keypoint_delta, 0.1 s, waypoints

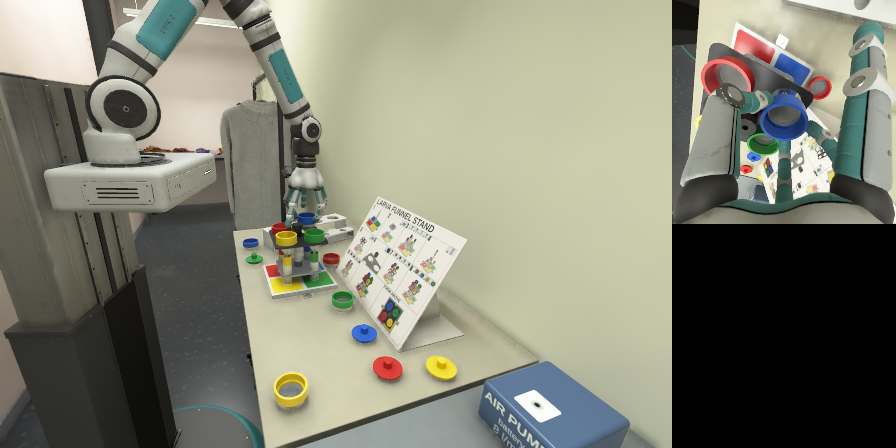R -84 283 909, 0 100 0, 99 0 -11, 55, tips 0 -34 146, 101 -33 139, 21 30 146, -20 30 147, -98 -32 141. Base. Camera 473, 1 32 95, 100 -2 0

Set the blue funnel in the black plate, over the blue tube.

R501507500513500499485500502t500504499i500500500m498498499r503495498l499500499 B500500500
